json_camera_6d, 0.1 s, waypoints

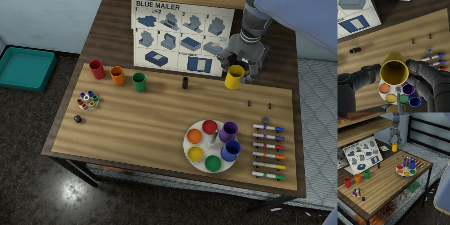R 239 -145 916, 1 43 90, 87 45 -22, 46, tips 0 -35 176, 15 33 177, -15 33 178. Base. Camera 1797, -1 -44 -90
{"arm": {"position": [0.239, -0.145, 0.916], "rotation": [0.498, -0.787, 0.364, 0.867, 0.445, -0.223], "gripper": 0.046, "thumb": [0.000, -0.035, 0.176], "index": [0.015, 0.033, 0.177], "middle": [-0.015, 0.033, 0.178]}, "base": [0.000, 0.000, 0.000]}

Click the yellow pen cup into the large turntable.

{"arm": {"position": [0.216, -0.128, 0.864], "rotation": [0.498, -0.776, 0.387, 0.867, 0.441, -0.233], "gripper": 0.031, "thumb": [0.000, -0.019, 0.171], "index": [0.015, 0.020, 0.175], "middle": [-0.015, 0.020, 0.174]}, "base": [0.000, 0.000, -0.001]}
